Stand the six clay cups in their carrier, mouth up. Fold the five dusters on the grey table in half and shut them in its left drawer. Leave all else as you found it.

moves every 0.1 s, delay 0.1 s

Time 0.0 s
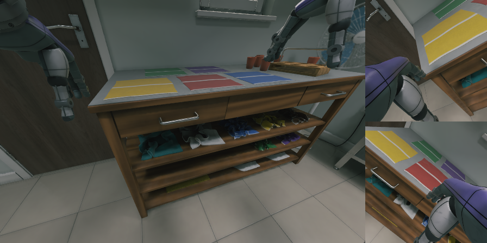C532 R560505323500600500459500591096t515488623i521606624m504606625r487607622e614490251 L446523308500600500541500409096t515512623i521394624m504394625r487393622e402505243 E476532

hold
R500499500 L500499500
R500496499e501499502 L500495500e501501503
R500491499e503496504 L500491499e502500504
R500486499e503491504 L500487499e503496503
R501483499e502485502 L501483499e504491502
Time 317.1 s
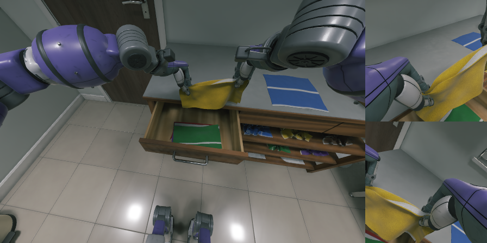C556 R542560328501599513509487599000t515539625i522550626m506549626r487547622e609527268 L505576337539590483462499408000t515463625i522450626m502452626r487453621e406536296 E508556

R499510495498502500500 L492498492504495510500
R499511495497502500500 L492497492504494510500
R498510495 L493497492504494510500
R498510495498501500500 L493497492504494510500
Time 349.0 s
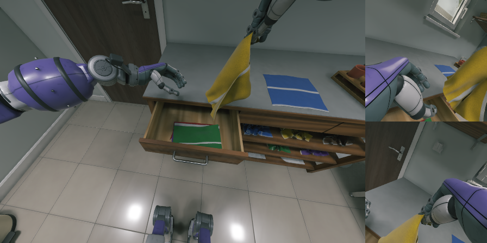C556 R539528328485595527498472596000t512544625i522550625m503552627r487547622e612516262 L497570334582548468460506409037t515479625i521428625m504427626r487427622e392544280 E508556

L510513499491492492500
L507508499
hold
L500500500500500500500
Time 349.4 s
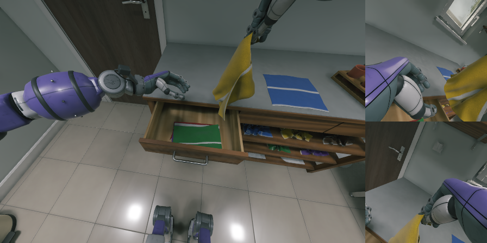C556 R539528328485595527498473596000t512544625i522550625m503552627r487547622e612516262 L501574334588537470468500405036t515479625i521428625m504427626r487428622e393548279 E508556

L500500500
hold
hold
hold
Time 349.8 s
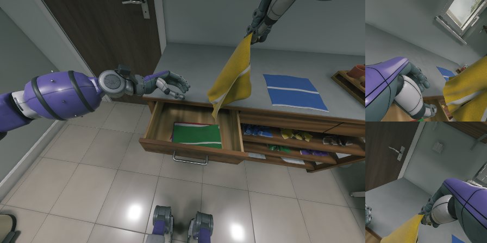C556 R539528328485595527498472596000t512544625i522550625m503552627r487547622e612516262 L501574334588537470468500405036t515479625i521428625m504427626r487428622e393548279 E508556

hold
hold
hold
hold
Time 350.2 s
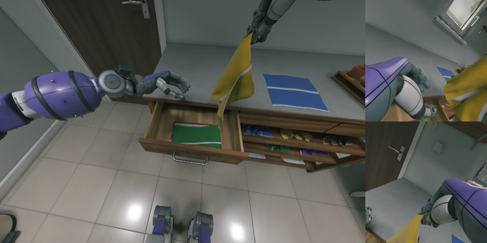C556 R539529328485595527498472596000t512544625i522550625m503552627r487547622e612516262 L501574334588537470468500405036t515479625i521428625m504427626r487428622e393548279 E508556

hold
hold
hold
hold
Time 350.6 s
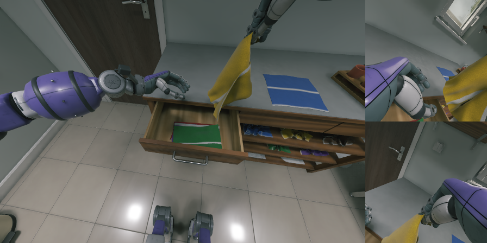C556 R539529328485595527498472596000t512544625i522550625m503552627r487547622e612516262 L501574334588538470468500405036t515479625i521428625m504427626r487428622e393548279 E508556

hold
hold
hold
hold
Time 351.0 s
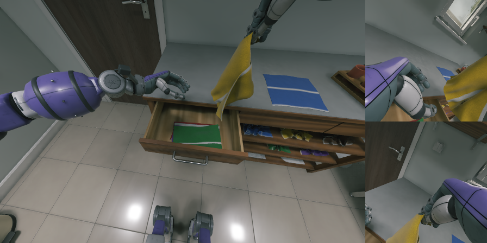C556 R539528328485595527498472596000t512544625i522550625m503552627r487547622e612516262 L501574334588538470468500405036t515479625i521428625m504427626r487428622e393548279 E508556

hold
hold
hold
hold
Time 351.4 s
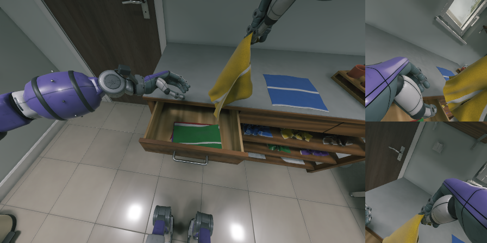C556 R539528328485595527498472596000t512544625i522550625m503552627r487547622e612516262 L501574334588538470468500405036t515479625i521428625m504427626r487428622e393548279 E508556

hold
hold
hold
hold
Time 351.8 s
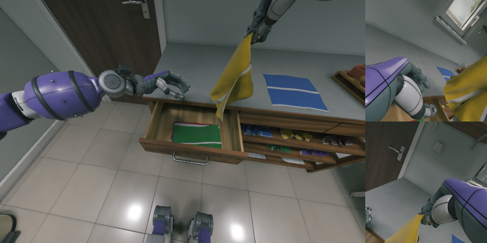C556 R539528328485595527498472596000t512544625i522550625m503552627r487547622e612516262 L501574334588538470468500405036t515479625i521428625m504427626r487428622e393548279 E508556

hold
hold
hold
hold
